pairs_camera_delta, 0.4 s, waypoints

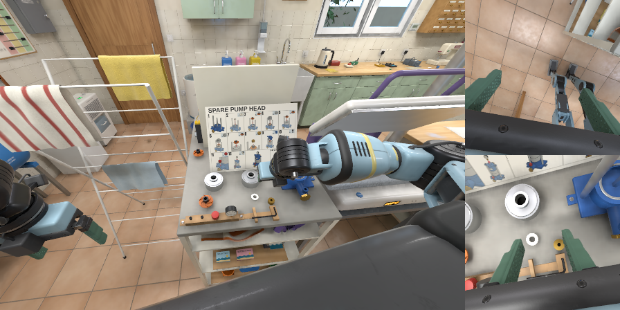R 129 81 560, -4 36 93, 99 -7 8, 54. L -360 201 355, 0 75 66, 97 -16 19, 110. Base. Head -14 41. Camera 565, 0 -75 -66

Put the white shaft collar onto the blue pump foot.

R: position x=-37 y=+47 z=+49 rotation rx=+0.3 ry=-0.2 rz=+0.0 | L: position x=+0 y=+0 z=+0 | base forward=+0 left=+0 turn_left=+0.0
